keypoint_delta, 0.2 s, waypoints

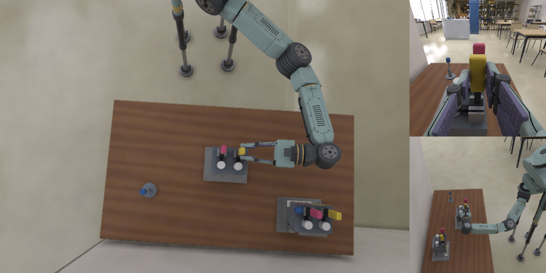R 134 900 57, -98 16 6, 6 0 100, 23. Base. Camera 1146, 0 99 12, 100 0 0

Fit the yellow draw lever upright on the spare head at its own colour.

R500500500499500489501500511
